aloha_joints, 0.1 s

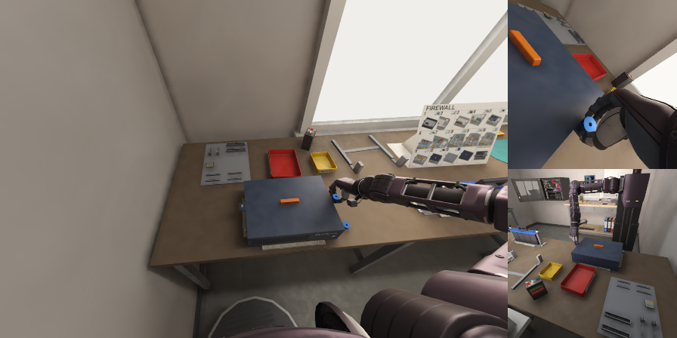R joints 109 84 -148 105 49 -19 45, 417 -397 102, 0 0 -100, 100 9 0, 20, tips 13 22 104, 20 55 105, 5 55 105, -9 35 47, -18 35 43. Torso joints 761. Base. Head -12 48. Camera 128 -21 660, 65 -14 -74, -21 -98 0
[1.905, 1.468, -2.576, 1.824, 0.851, -0.340, 0.777, 0.25, 0.013, 0.022, 0.104, 0.020, 0.055, 0.105, 0.005, 0.055, 0.105, -0.009, 0.035, 0.047, -0.018, 0.035, 0.043, 0.761, 0.000, 0.000, 0.000, -0.211, 0.837]

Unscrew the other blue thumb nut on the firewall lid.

[1.802, 1.466, -2.465, 1.883, 0.620, -0.495, 1.158, 0.32, 0.013, 0.019, 0.104, 0.020, 0.059, 0.105, 0.005, 0.059, 0.105, -0.009, 0.034, 0.047, -0.018, 0.035, 0.043, 0.761, 0.000, 0.000, 0.000, -0.210, 0.837]
